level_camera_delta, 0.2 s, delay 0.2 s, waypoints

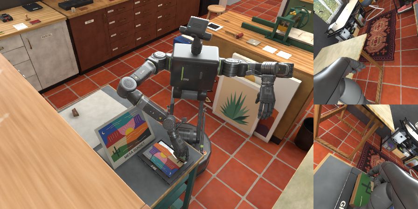R 157 1137 797, 0 100 0, 61 0 -79, 52, tips 15 3 124, 15 94 126, 6 45 63, -10 43 56, -22 42 51. L 564 872 908, 0 100 0, 14 0 99, 96, tips 15 12 123, 21 -106 124, 4 -106 125, -13 -107 122, -28 -104 102. Base. Camera 1913, 1 68 73, 100 -1 0

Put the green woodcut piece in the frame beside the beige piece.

R496508496500500500485t500514500i501487501m500500500r500500500l501499501 L500500500500500500500 B500500500
